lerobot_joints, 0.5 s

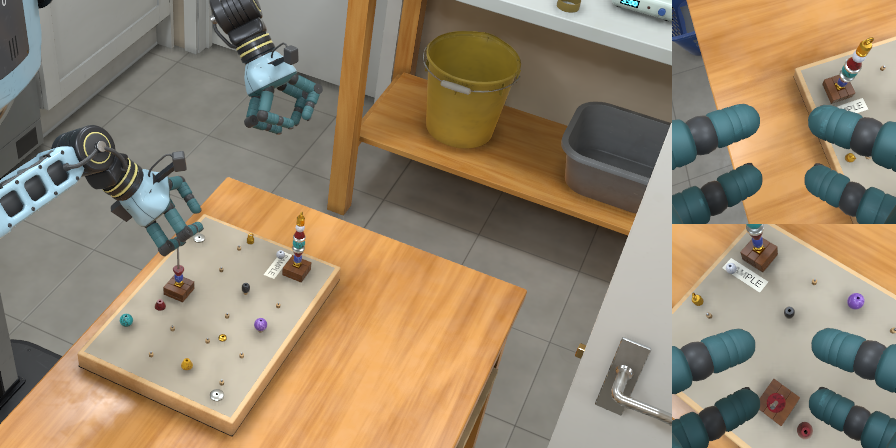R joints 74 39 -90 122 38 -61 148, 480 1 1053, 57 40 -72, 58 -81 0, 25, tips 19 -21 109, 19 21 109, -19 21 109, -19 -21 109. L joints 113 77 -120 126 -120 43 -48, 528 243 1104, 66 -24 -71, -34 -94 0, 22, tips 19 19 109, 19 -19 109, -19 -19 109, -19 19 109. Torso joints 804. Base. Camera 1072 -954 2086, -27 70 -67, 90 42 8
{"right_j1.pos": 74.3, "right_j2.pos": 39.1, "right_j3.pos": -90.1, "right_j4.pos": 122.4, "right_j5.pos": 37.9, "right_j6.pos": -61.1, "right_j7.pos": 148.3, "right_grip.pos": 23, "right_thumb_x.pos": 18.6, "right_thumb_y.pos": -20.9, "right_thumb_z.pos": 109.2, "right_index_x.pos": 18.6, "right_index_y.pos": 20.7, "right_index_z.pos": 109.1, "right_middle_x.pos": -18.6, "right_middle_y.pos": 21.2, "right_middle_z.pos": 108.9, "right_ring_x.pos": -18.6, "right_ring_y.pos": -21.1, "right_ring_z.pos": 109.2, "left_j1.pos": 112.7, "left_j2.pos": 76.7, "left_j3.pos": -120.4, "left_j4.pos": 125.7, "left_j5.pos": -119.7, "left_j6.pos": 42.6, "left_j7.pos": -47.5, "left_grip.pos": 20, "left_thumb_x.pos": 18.6, "left_thumb_y.pos": 18.9, "left_thumb_z.pos": 109.0, "left_index_x.pos": 18.6, "left_index_y.pos": -19.1, "left_index_z.pos": 109.3, "left_middle_x.pos": -18.6, "left_middle_y.pos": -19.4, "left_middle_z.pos": 109.0, "left_ring_x.pos": -18.6, "left_ring_y.pos": 19.2, "left_ring_z.pos": 109.0, "t1.pos": 804.1, "forward.pos": 0.0, "left.pos": 0.0, "turn_left.pos": 0.0}

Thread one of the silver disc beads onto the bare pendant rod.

{"right_j1.pos": 83.0, "right_j2.pos": 39.9, "right_j3.pos": -85.6, "right_j4.pos": 98.7, "right_j5.pos": 75.6, "right_j6.pos": -63.9, "right_j7.pos": 108.9, "right_grip.pos": 22, "right_thumb_x.pos": 18.6, "right_thumb_y.pos": -20.5, "right_thumb_z.pos": 109.3, "right_index_x.pos": 18.6, "right_index_y.pos": 20.8, "right_index_z.pos": 109.0, "right_middle_x.pos": -18.6, "right_middle_y.pos": 21.0, "right_middle_z.pos": 109.3, "right_ring_x.pos": -18.6, "right_ring_y.pos": -20.7, "right_ring_z.pos": 109.0, "left_j1.pos": 112.7, "left_j2.pos": 76.7, "left_j3.pos": -120.4, "left_j4.pos": 125.6, "left_j5.pos": -119.7, "left_j6.pos": 42.6, "left_j7.pos": -47.6, "left_grip.pos": 20, "left_thumb_x.pos": 18.6, "left_thumb_y.pos": 19.4, "left_thumb_z.pos": 109.4, "left_index_x.pos": 18.6, "left_index_y.pos": -19.2, "left_index_z.pos": 109.2, "left_middle_x.pos": -18.6, "left_middle_y.pos": -18.9, "left_middle_z.pos": 108.8, "left_ring_x.pos": -18.6, "left_ring_y.pos": 18.9, "left_ring_z.pos": 108.9, "t1.pos": 804.1, "forward.pos": 0.0, "left.pos": 0.1, "turn_left.pos": 0.0}
